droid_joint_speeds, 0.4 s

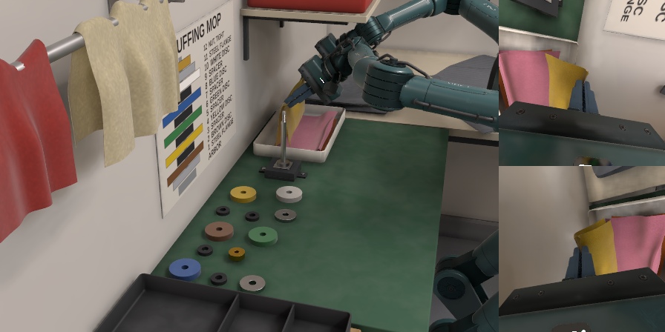R joints 114 48 -117 104 -124 52 -18, 615 -233 140, 76 0 -65, -65 -1 -76, 3. L joints 99 6 -98 82 50 -74 -6, 613 -43 134, 76 -1 -65, 65 -1 76, 2. Torso joints 275. Base. Camera 255 1420 700, 27 -85 -44, -95 -30 -1

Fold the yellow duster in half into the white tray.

[-0.04, -0.12, 0.00, -0.24, -0.13, -0.16, 0.04, 1.00, -0.01, -0.08, -0.02, -0.27, -0.12, 0.16, -0.10, 1.00, 0.003, 0.000, 0.000, 0.000]
